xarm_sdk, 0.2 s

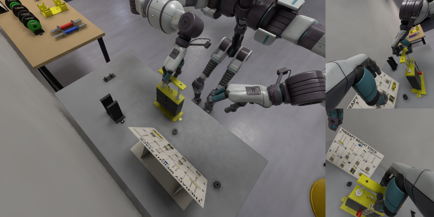R 681 -9 302, 0 2 -100, 100 -1 0, 12, tips 24 35 133, 26 80 135, 9 56 79. L 707 258 383, 18 -25 -95, -58 76 -30, 66, tips 22 -15 153, 30 -101 154, 5 -102 155. Base. Camera 1088 296 881, -38 -33 -87, -70 72 3
right.set_servo_cartesian([681.2, -9.1, 301.8, -179.8, -0.9, 89.2])
right.set_gripper_position(87)
right.move_thumb(24.2, 35.2, 133.4)
right.move_index(25.9, 79.8, 135.2)
right.move_middle(8.9, 55.8, 79.1)
left.set_servo_cartesian([706.7, 258.3, 383.3, -162.3, -0.5, -142.7])
left.set_gripper_position(474)
left.move_thumb(21.5, -14.7, 153.1)
left.move_index(29.8, -101.3, 154.2)
left.move_middle(5.4, -101.7, 154.7)
base.move(0.0, 0.0, 0.0)

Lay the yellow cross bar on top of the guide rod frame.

right.set_servo_cartesian([679.8, -8.6, 303.5, -179.9, -1.0, 89.2])
right.set_gripper_position(0)
right.move_thumb(25.6, 50.8, 126.6)
right.move_index(28.5, 63.9, 127.3)
right.move_middle(8.9, 55.9, 79.1)
left.set_servo_cartesian([706.2, 258.3, 383.7, -162.3, -0.5, -142.7])
left.move_thumb(21.8, -14.0, 153.5)
left.move_index(29.8, -101.0, 154.7)
left.move_middle(5.5, -101.0, 154.5)
base.move(-0.1, 0.0, 0.0)
